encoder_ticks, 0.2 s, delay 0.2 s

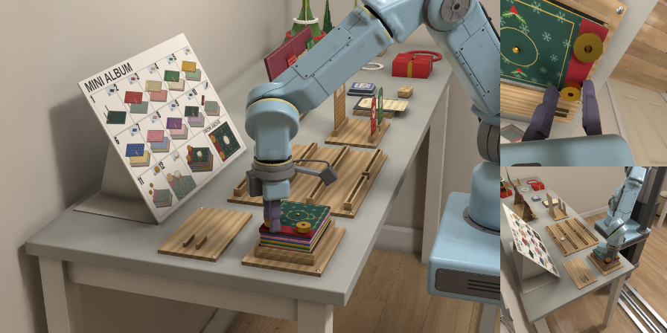R joints -63 36 -24 96 1 61 -16, 420 388 68, -1 0 -100, -53 85 0, 33. Torso joints 419. Camera 28 1584 683, 32 -87 -38, -94 -33 -2
1330,2454,1780,3142,2059,2743,1867,33,419

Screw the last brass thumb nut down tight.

1430,2418,1927,3174,1960,2706,1413,33,418
